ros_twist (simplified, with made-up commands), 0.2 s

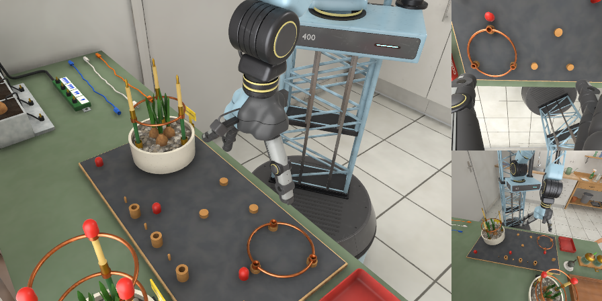R 647 -79 189, -3 -2 -100, -57 -82 3, 152, tips 0 -92 176, 30 123 159, 0 91 178, -30 125 157. Camera 1207 55 684, -74 -26 -62, -32 95 -1

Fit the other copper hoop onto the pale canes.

twist: {linear: {x: 0.109, y: 0.155, z: -0.121}, angular: {x: 0.06, y: -0.04, z: -0.11}}
gripper: {position: 0.152}
thumb: {thumb_x: 0.000, thumb_y: 0.000, thumb_z: 0.000}
index: {index_x: 0.000, index_y: 0.000, index_z: 0.000}
middle: {middle_x: 0.000, middle_y: 0.000, middle_z: 0.000}
ring: {ring_x: 0.000, ring_y: 0.000, ring_z: 0.000}
